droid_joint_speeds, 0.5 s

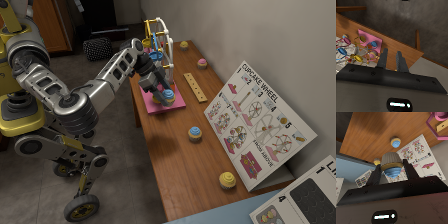R joints 117 78 -109 121 -115 91 87, 432 -412 232, 40 -39 -83, 72 70 2, 58. L joints 140 67 -98 122 -53 90 -128, 318 202 371, 18 -29 -94, 18 95 -26, 24. Torso joints 340. Base. Camera 117 -960 768, 36 62 -70, 86 -50 0

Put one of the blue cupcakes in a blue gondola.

[0.20, -0.34, 0.20, 0.34, 0.33, 0.05, 0.07, 0.51, 0.00, 0.00, 0.00, 0.00, 0.00, 0.00, 0.00, 0.78, 0.000, 0.000, 0.000, 0.000]
